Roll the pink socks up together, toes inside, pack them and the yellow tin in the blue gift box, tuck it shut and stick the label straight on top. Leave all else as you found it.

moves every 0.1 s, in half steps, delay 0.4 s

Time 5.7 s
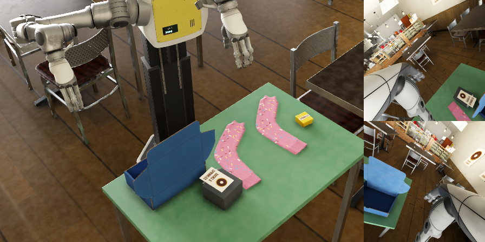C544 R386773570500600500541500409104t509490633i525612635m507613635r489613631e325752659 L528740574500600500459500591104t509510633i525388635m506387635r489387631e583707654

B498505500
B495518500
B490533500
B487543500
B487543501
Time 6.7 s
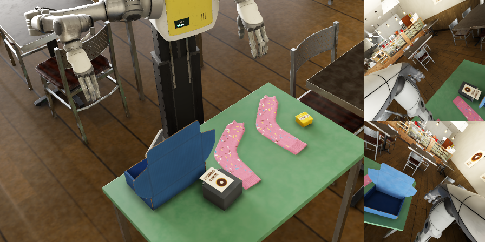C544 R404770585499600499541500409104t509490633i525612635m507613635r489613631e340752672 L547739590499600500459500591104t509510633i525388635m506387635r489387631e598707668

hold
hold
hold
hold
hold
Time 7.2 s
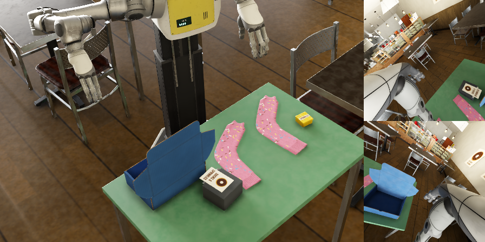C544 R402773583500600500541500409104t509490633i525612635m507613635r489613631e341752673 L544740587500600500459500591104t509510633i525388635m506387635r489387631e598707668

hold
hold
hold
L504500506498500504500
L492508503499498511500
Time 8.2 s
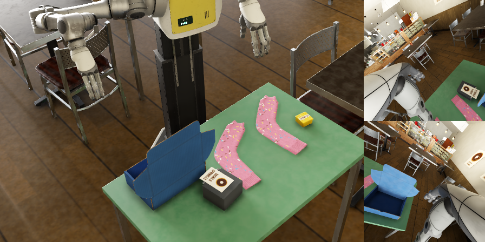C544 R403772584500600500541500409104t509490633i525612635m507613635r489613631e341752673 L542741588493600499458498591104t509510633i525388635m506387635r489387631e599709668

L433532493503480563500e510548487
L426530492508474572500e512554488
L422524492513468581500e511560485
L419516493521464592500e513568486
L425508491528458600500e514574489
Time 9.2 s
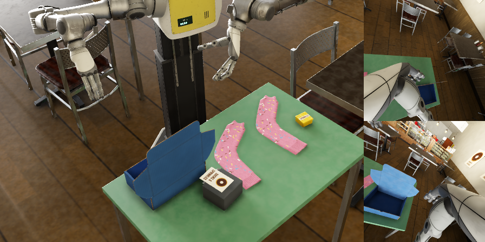C544 R403772584500600500541500409104t509490633i525612635m507613635r489613631e341752673 L503751580405524482470422555104t509510633i525388635m506387635r489387631e604733663

L531488444579444637500e501604503
L547482434571450635500e489602499
L562482421555450623500e477592493
L574502413545446601500e466584488
L583540413546442581500e461576488
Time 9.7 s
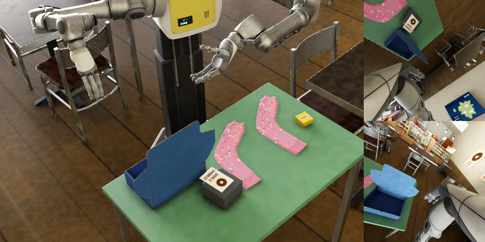C544 R403772584500600500541500409104t509490633i525612635m507613635r489613631e341752673 L504745568435461435547412505104t509510633i525388635m506387635r489387631e607755663

L586586421554438569500e457572488
L584636438565440559500e456570490
L574680464578442555500e459564494
L558710494589448551500e462554496
L537722529594452549500e464548496
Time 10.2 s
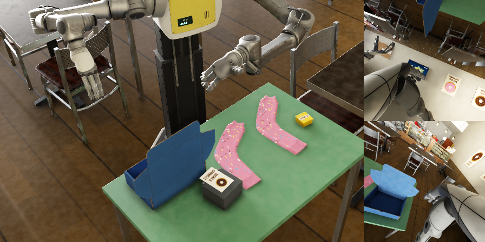C544 R403772584500600500541500409104t509490633i525612635m507613635r489613631e341752673 L525751544509473404595475516104t509510633i525388635m506387635r489387631e600773661

L518724560598452551500e468540498
L505708580594448558500e475526497
L499660572576444560500e484510497
L501604549553444556500e493498497
L506560525534446549500e497488492
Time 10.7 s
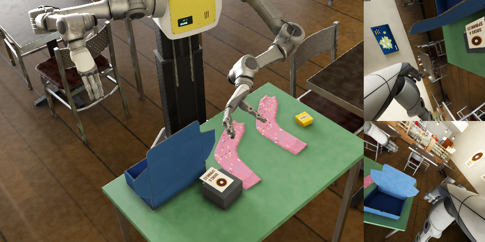C544 R403772584500600500541500409104t509490633i525612635m507613635r489613631e341752673 L539807545544555429587492548104t509510633i525388635m506387635r489387631e592787661

L509540513523450544500e503486495
L511528505517454539500e501488494
L512522503513458533500e500490496
L510518502513462528500e500490496
L510516502510466525500e500490496
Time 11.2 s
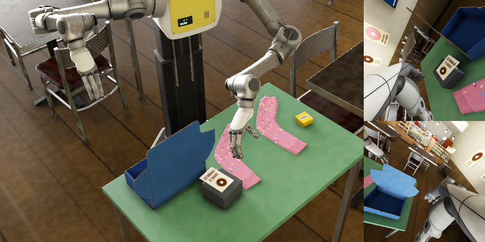C544 R403772584500600500541500409104t509490633i525612635m507613635r489613631e341752673 L539836558527594481558500581104t509510633i525388635m506387635r489387631e591788660

L508512502508472521500e499494497
L507508503506478516500e499494497
L505506503506482511500e496498498
L505502503503488508500
hold
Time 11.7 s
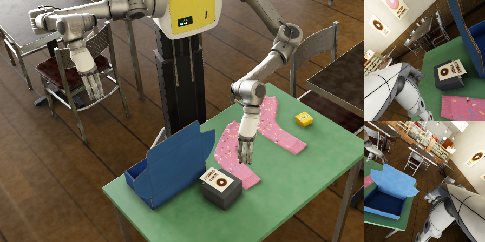C544 R403772584500600500541500409104t509490633i525612635m507613635r489613631e341752673 L540841558506600497529501596104t509510633i525388635m506387635r489387631e592785660

hold
hold
hold
hold
L502498505
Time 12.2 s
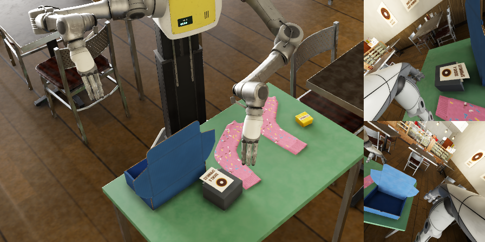C544 R403772584500600500541500409104t509490633i525612635m507613635r489613631e341752673 L541842559500600500520500598104t509510633i525388635m506387635r489387631e592785660

L504496506
L502496505
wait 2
R525528494492490489500m500499500r500499500 L461480513490488506500t500499500i500501500m500501500r500501500
R550558484483480479500t501504501i500496501m500496500r500496500 L422462521479478512500t501496501i500504501m500504500r500504500
R560576480480476473500t501507501i500493501m500492500r500493500 L407462525473474514500t501493500i500507500m500508500r500508500e475550510
R560576480481476471500t502510500i500490500m500490500r500490500 L422476521473476514500t501491500i500509500m500510500r500510500
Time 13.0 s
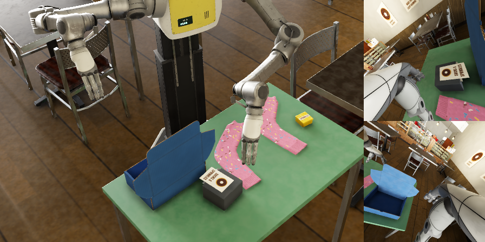C544 R403772584500600500541500409104t509490633i525612635m507613635r489613631e341752673 L541842559500600500520500598104t509510633i525388635m506387635r489387631e592785660

R563578479481476471500t502510500i500490500m500489500r500489500 L454500514484484510500t502490500i500510500m500511500r500511500
R564578477479476470500t502510500i500491499m500489500r500489500 L489522506496496503500t502490500i500510500m500511500r500511500
R566578478479476470500t502510500i500490500m500489500r500489500 L519542498506506496500t502489500i500511500m500511500r500511500
R565576480479476470500t502510500i500490500m500489500r500489500 L537556493512514493500t502489500i500511500m500511500r500511500
R565574484479476470500t502510500i500489500m500489500r500489500 L551566491515516492500t502489500i500511500m500511500r500511500
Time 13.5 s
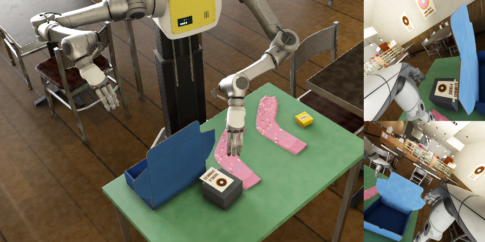C544 R419792577524596487556475421082t511502634i525600636m506600635r489600631e342763674 L523837562492598481500519598082t511498634i525400636m506400635r489400631e588797664

R564570490480476473500t502510500i500490500m500494500r500495500 L560574491517516492500t500499500i500501500m500501500r500506500
R570568502482478476500t500508500i500496500r500495500 L567578489518516491500t500491500i500505500m500502500r500505500e496482489
R576564512486480482500t500498500m500499500r500499500 L564572490515516492500t500501500i500502500m500502500r500501500e492480485
R586562525493486497500t500499500i500498500m500496500r500496500 L542544495509510495500t501497500i500505500m500505500r500503500
R594558540499490511500t500499500i500499500m500499500e531542468 L516514499t500498500i500503500m500505500
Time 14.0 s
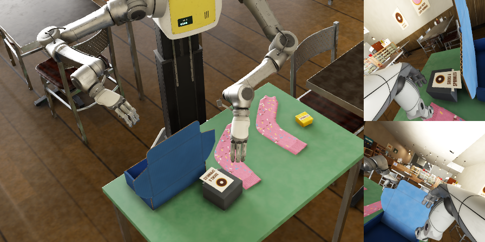C544 R434809572548585480562451439054t513516634i525585636m506585635r489586631e346781670 L532852561496600492512508599055t513485634i525414636m506414635r489414631e588796663

R602550557502492519500t501515498i500492499m500497499r500498500e541562475 Lt501487498i500507499m500502499
R605544567504492520500t500501500i500499500m500499500e556590484 Lt500500501i500501500m500501500
R605542572504494520500t500502500i500498500 L500498504t500499500i500501500m500501500
R605542572504494520500t499495501i500503501 Lt499504501i500498501
R605544572504494520500i500501500 Li500499500
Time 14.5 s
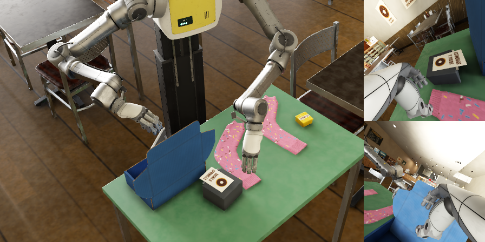C544 R459826580549586483570450449042t514523633i525580635m506582635r489582631e355798665 L541862559500600500519500598042t514477633i525420635m506418635r489418631e587793661

R604544571504492520500i500501500
R604542571504492520500
R604542571504492520500
R605542574504492520500e608566482
R605544574504492520500
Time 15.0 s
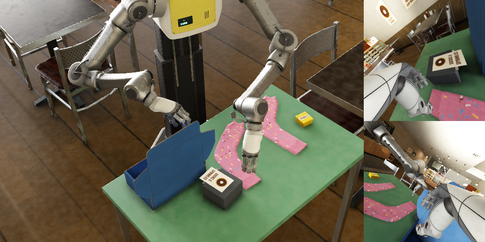C544 R482837596535593489580464451046t513520634i525581636m506582635r489582631e374821662 L541862559500600500519500598045t514480634i525419636m506419635r489418631e587794661

R605544572506492520500
R605544572506492520500
R604544571505492518500
R603544573505494518500
R603544573504494520500
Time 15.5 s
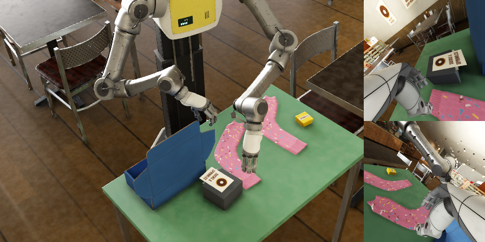C544 R508849614519598495587481455046t513520634i525581636m506582635r489582631e401837658 L541862559500600500519500598045t514480634i525418635m506419635r489418631e587794661

R598540568504492520500
R563524545
R523508517
hold
hold
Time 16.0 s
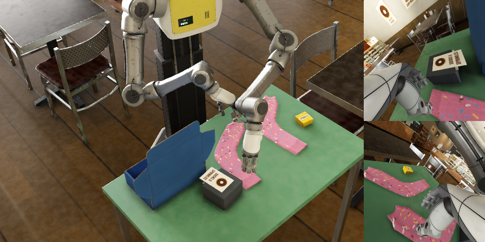C544 R536862633500600500592500461046t513520634i525581636m506582635r489582631e431844657 L541862559500600500519500598045t514480634i525418635m506419635r489418631e587794661

hold
hold
R501498503
R500498504
R500498504
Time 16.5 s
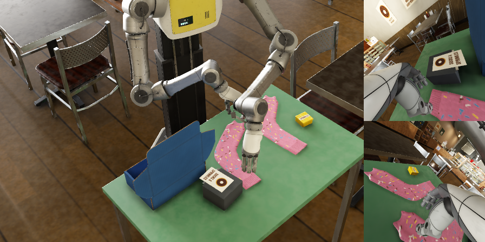C544 R537862634500600500592500461046t513520634i525581636m506582635r489582631e433844657 L541862559500600500519500598045t514480634i525418635m506419635r489418631e587794661

hold
hold
R499532502 L503532508500492500500
R498564504 L507564512500484500500
R497576505500498500500 L508576515500482500500
R497564505 L508562511499484497500
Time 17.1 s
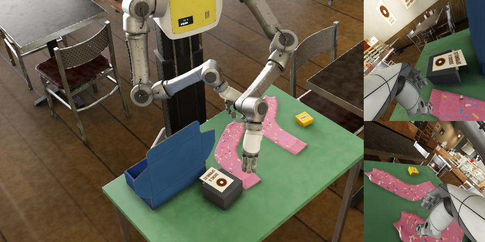C544 R537862634500600500592500461046t513520634i525581636m506582635r489582631e434844658 L541862559500600500519500598045t514480634i525418635m506419635r489418631e587794661

R498546504 L503546508
R499530502 L500530504
R499522502 L500522504
R499520502 L501518503
R499512502 L501512503
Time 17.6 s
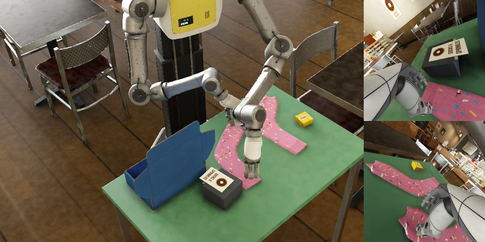C544 R537877635500600500593500462046t513520634i525581636m506582635r489582631e430846662 L543878561500600500507500600045t514480634i525418635m506419635r489418631e581804665

L499502502
hold
hold
hold
hold
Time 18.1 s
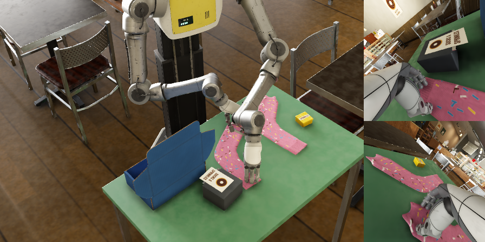C544 R537882635500600500593500462046t513520634i525581636m506582635r489582631e429846664 L543882561501600500507500600045t514480634i525418635m506419635r489418631e579806665

hold
L499498502
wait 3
R499500502 L498498504
R499502502 L498500504
hold
R501502503 L499500502
hold
R499502502 L501500503
hold
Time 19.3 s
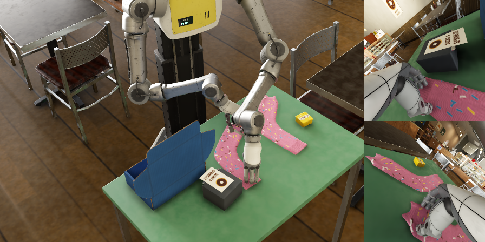C544 R537882635500600500593500462046t513520634i525581636m506582635r489582631e429846664 L543882561501600500507500600045t514480634i525418635m506419635r489418631e578806665

R499502502 L501500503
Rt501504500i500496500m500496500r500496500 Lt501496500i500503500m500503500r500504500
R499502502t501505500i500495500m500495500r500495500 Lt501495500i500505500m500505500r500505500
Rt501505500i500494500m500495500r500495500 L499500502t501495500i500505500r500505500
R499502502t501505500i500494500m500495500r500495500 Lt501496500i500505500m500505500r500505500
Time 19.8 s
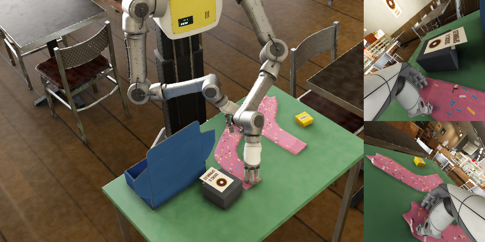C544 R537883635500600500593500462046t513520634i525581636m506582635r489582631e429846664 L543882561501600500507500600045t514480634i525418635m506419635r489418631e578806665

Rt501504500i500494500m500495500r500495500 L501500503t501496500i500505500m500505500r500505500
Rt501504500i500494500m500495500r500495500 L501500503t501496500i500505500r500505500
R501504503t501505500i500494500m500495500r500495500 L501502503t501496500i500505500m500505500r500505500
Ri500494500m500495500r500495500 Lt501496500i500505500m500505500r500505500
Rt501505500i500494500m500495500r500495500 Lt501496500i500505500r500505500
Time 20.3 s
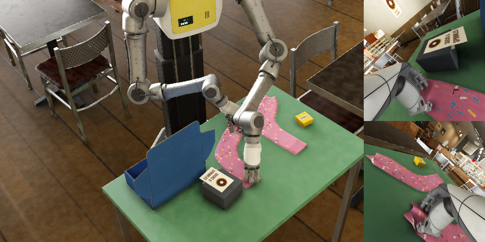C544 R537883635500600500593500462032t514525634i525573636m506574635r489575631e429846664 L543883561501600500507500600032t515474634i525425635m506426635r489425631e578806665

R499502502t501504500i500494500m500495500r500495500 Lt501496500i500505500m500505500r500505500
Rt501504500i500494500m500495500r500495500 Lt501496500i500505500m500505500r500505500
Rt501505500i500494500m500495500r500495500 L498502504t501495500i500505500r500505500
Rt501505500i500494500m500495500r500495500 Lt501495500i500505500m500505500r500505500
R499504502t501505500i500494500m500495500r500495500 Lt501495500i500505500m500505500r500505500
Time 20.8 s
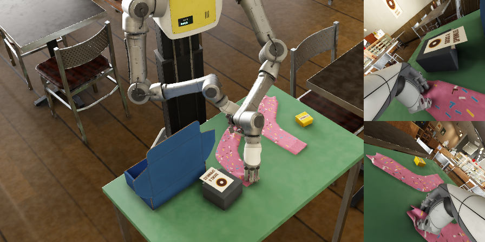C544 R537883635500600500593500462018t515531634i525564636m506567635r489567631e429846664 L543883561500600500507500600020t515469634i525433635m506432635r489433631e578806665

Rt501505500i500494499m500495500r500495500 L501502503t501495500i500505500r500505500
Rt501505500i500494498m500495500r500494500 Lt501495500i500505500m500505500r500505500
Rt501505500m500495500r500494500 Lt501495500i500506500m500505500r500505500
Ri500497499m500495500r500494500 Lt501494500i500506500m500505500r500505500
Rt500501500m500495500 Lt501494500i500506499m500505500r500505500
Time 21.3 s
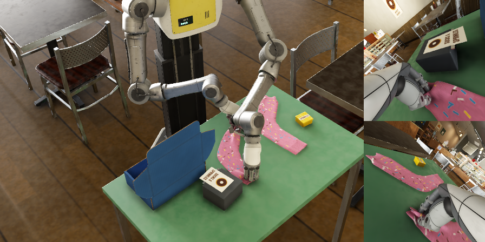C544 R537883635500600500593500462004t516537634i525555636m506559635r489560632e429846664 L543883561500600500507500600006t516463635i525440636m506440635r489441631e577806665

R499504502t501510497i498497499m500498499r500497499 Lt501493500m500505500
R499502502t503524491i496489495m500494496 L501504503t501489497i498507498m500503499
Rt505536484i495483492m499491494 Lt503474490i496514494m499508496
R499504502t505538482i495480491m499490494 L500504504t505462482i494520491m499512494
Rt505537482 Lt505459480i493522489m499513493
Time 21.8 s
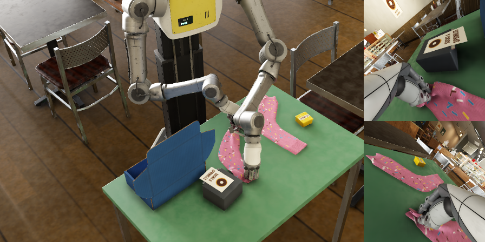C544 R537883635500600500593500462000t516538635i525554635m506555636r489552631e429846664 L543883561501600500507500600000t517459636i526446636m507445636r489448632e577806665

Rt505536482 Lt505460480
Rt505536482i495480490m499490495 Lt505460480
Rt505536482 Lt505460480
Rt505536482m500490495 Lt505461480
Rt505536482 Lt505461480
Rt505536482 Lt505461480
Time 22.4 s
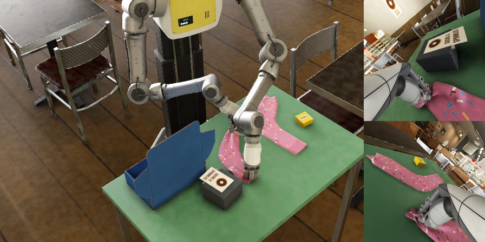C544 R537883635500600500593500462000t517541635i525554636m506554635r489551631e429846664 L543883561501600500507500600000t517458636i526446636m505447635r489448632e578806665

Rt504535483 Lt505461480
Rt504535483 Lt505461480
Rt504535483 Lt505461480
R499500502t504535483 L501500503t505461480
R505466503t504535483 L505466504t505461480
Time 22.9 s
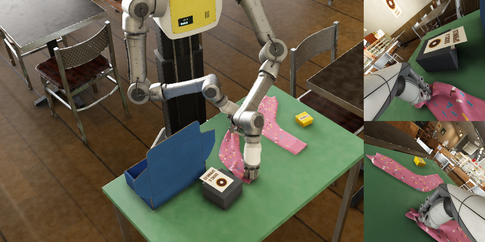C544 R537883635500600500593500462000t517542634i525555636m507553635r489551631e429846664 L543883561501600500507500600000t517458635i526446636m505447635r489448632e578806665

R511420505t504535483 L511420505t505461480
R519392511t504535483 L518392509499500502500t505461480
R522394519t504535483 L524392516t505461480e564450501
R529416536499496502500t504535483e546484458 L534414531502498501500t505461480e567458514
R536440555499492502500t504535483e544480454 L547436546502494501500t505461480e568472530
R544468576499488502500t504535483i494478490e542478453 L561466562502492501500t505461480e572490549
R551488593502484501500t504535483e549486477 L572486576500490500500t505461480e574500564
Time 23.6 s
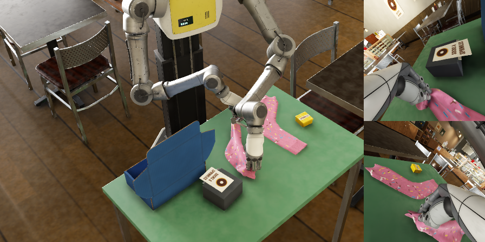C544 R540865637501600500593499462000t517542634i525555636m507553635r489551631e435845660 L546866563500600499507501600000t517458635i526446636m505447635r489449632e589800666

R554504601502484501500t504535483e554498503 L580500584500490500500t505461480
R555508603501484498500t505536482m498490495 L583502588502488501500t505461480
R558514589501486498500t505536482 L582506585502488501500t505461480
R559520572501488498500t505536482 L581508582503490499500t505461480
R562530551t505536482 L578516570501492498500t505461480
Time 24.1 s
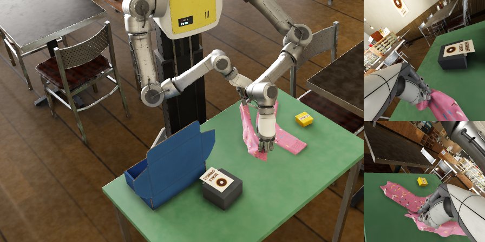C544 R551858656500600500596500472000t517542634i526554636m507553635r489551631e447842653 L562858578500600499500501600000t517458635i526446636m505447635r489449632e608797680

R561538535t505536482 L573524552t505461480e536494559
R556544522t505536482e541492511 L569534537t505461480e526494548
R548546516t505536482e536484484 L567540527502498501500t505461480e518498537
R533548509501500498500t505536482e527480466 L554544521t505461480e509506528
R523546507t505536482e519480465 L542544515t505461480e502512519
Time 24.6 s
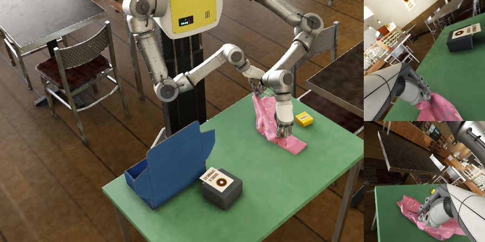C544 R569866673500600499598500480000t517542634i526554636m504552635r489551631e461842661 L584862598500600500492500600000t517457635i526447636m505447635r489449632e622798700

R518546504t505536482e516480470 L529542509t505461480e497514512
R516544503t505536482e517482473 L521542508t505461480
R508530502t505536482e511486481 L516542508t505461480
R502512501t505536482 L516540508498500499500t505461480
Rt505536482 L509528504t505461480
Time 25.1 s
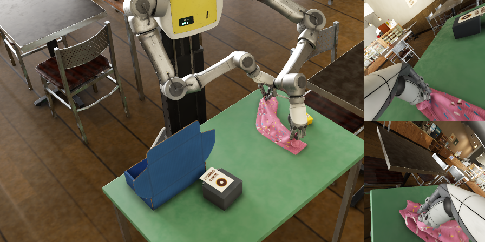C544 R577877676500600500598500480000t517542634i526554636m504552635r489551631e468838655 L596873602499600501491499600000t517457635i526447636m505447635r489449632e624799707

Rt505536482 Lt505461480
Rt505536482 L497498501t505461480
Rt505536482 Lt505461480
Rt505536482 L499498502t505461480
Rt505536482 Lt505461480
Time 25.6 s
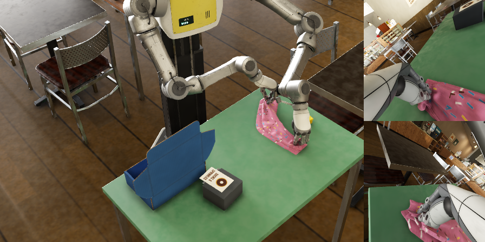C544 R578881676500600500598500480000t517542634i526554636m504552635r489551631e469836653 L599881603500600500491500600000t517457635i526447636m505447635r489449632e622803709

Rt505536482 Lt505461480
R496500500t505536482 L496498498t505461480
Rt505536482 Lt505461480
R496498500t505536482 Lt505461480
Rt505536482 Lt505461480
Rt505536482 Lt505461480
Rt504534484i494481491r500501501 Lt505464482i493519491m501509495r500499500
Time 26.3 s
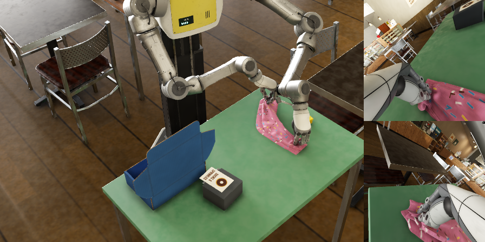C544 R578881676500600500598500480000t517542634i526554636m504552635r489551631e469836653 L599881603500600500491500600000t517457635i526447636m505447635r489449632e622803709

Rt501518492i497494497m502502499r500505500 Lt502480491i497504498m501498498r500491501
Rt498494499i499512500m502517501r500523503 Lt498506498i499487500m502485500r500482501
Rt497482500i499516499m501520501r500522500 Lt497519499i499480501m501479501r500474502
Rt496479501i500520500m501516500r500516500 Lt496523500i499480500m501483500r500482500
Ri500516500m501513500r500508498 Lt497517500i499485499m500488500r500492498
Rt499495500i500507500m501506500 Lt499505500i499494499r500498498
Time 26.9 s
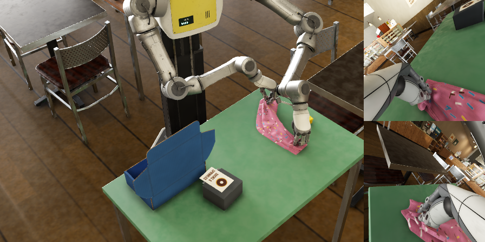C544 R578881676500600500598500480000t517543633i525558636m505557635r489558632e469836653 L599881603500600500491500600000t518455634i526442636m506443635r489440632e622803709

Rr500503500 Li500499499
Rt500501500 Lt500498500r500499500
Rt500501500
hold
hold
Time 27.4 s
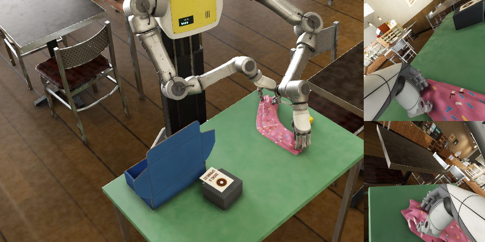C544 R578881676500600500598500480036t514524634i525577635m507577635r489577631e469836653 L599881603500600500491500600036t514475634i525423635m506423635r489423631e622803709

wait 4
R497482501 L497482501
R497440501 L497438501
R490410493 L496406509t499504500i500496500m500497500r500496500
R476412476499502502500 L492410527500502500500
R456436453499506502500 L487438551498506499500m500497500e533460538
R438462431500510500500e448492451 L479466577497508501500
R425482416500510500500 L475490596497510501500
R419490409499510502500 L473502604497510501500
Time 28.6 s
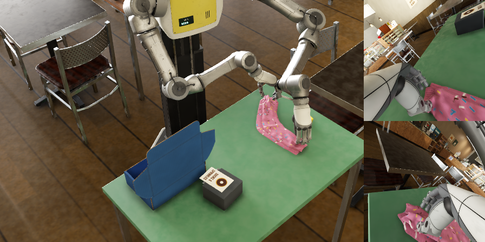C544 R576867673500600500598499479036t514525634i525577635m507577635r489577631e469834649 L599867605500600499492501600041t514478634i525420635m506421635r489420631e627796711

R416490410501512503500 L474504607496512500500
R418490411499512502500 L473504609495512502500
R419492409500512500500 L473506609495512502500
R419492409500510500500e414476462 L471506608497512501500e505484588
R419490409499510502500 L472506606497510501500e502480585
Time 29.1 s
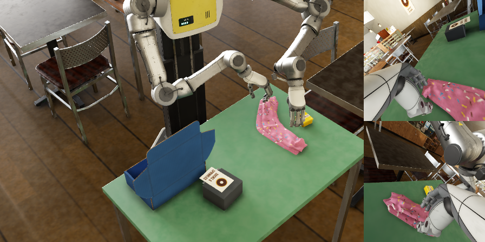C544 R560861655500600500596500472036t514525634i525577635m507577635r489577631e451833638 L594863624500600496499504600044t514479634i525419635m506419635r489419631e633793731

R420490407499512502500 L472504606496510500500
R420492411500512500500 L472506606495512502500
R418490411500510500500 L473504609495512502500
R430490423500508500500 L473506609497512501500
R459494456499506502500 L473506609497510501500
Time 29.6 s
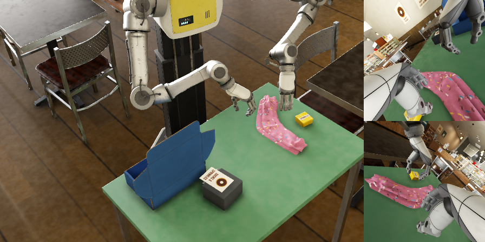C544 R540859632500600500593500463036t514525634i525577635m507577635r489577631e429828630 L588864651499600491508509599044t514479634i525419635m506419635r489419631e634790755

R486498487 L476504593497510501500
L487504556
L495502520
hold
L498500499500500500500
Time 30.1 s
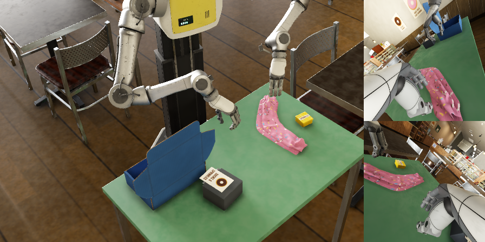C544 R525857614500600500590500456036t514525634i525577635m507577635r489577631e415822627 L581865679498599487519514597044t514479634i525419635m506419635r489419631e629784779

L497498501
hold
hold
L493530497505502498500
L487558490510504498500e504538460
